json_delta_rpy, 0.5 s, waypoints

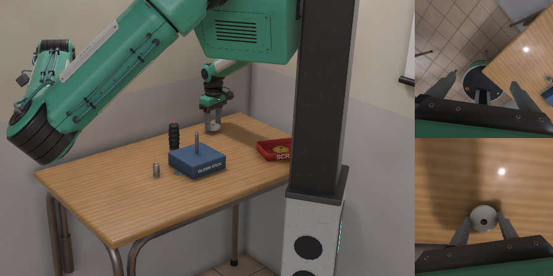R 364 -715 26, 0 0 -100, 36 93 0, 54. L 493 88 293, 0 0 -100, 0 -100 0, 110. Base. Camera -243 1207 869, 28 -87 -41, -95 -31 1

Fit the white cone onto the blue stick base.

{"right": {"position": {"x": -22.9, "y": 169.1, "z": 86.9}, "rotation": {"roll": -0.3, "pitch": 0.0, "yaw": 28.4}, "grip": 0.46}, "left": {"position": {"x": -0.6, "y": 0.2, "z": 0.3}, "rotation": {"roll": -0.1, "pitch": 0.0, "yaw": 0.0}}, "base": {"forward": 0.0, "left": 0.1, "turn_left": 0.0}}
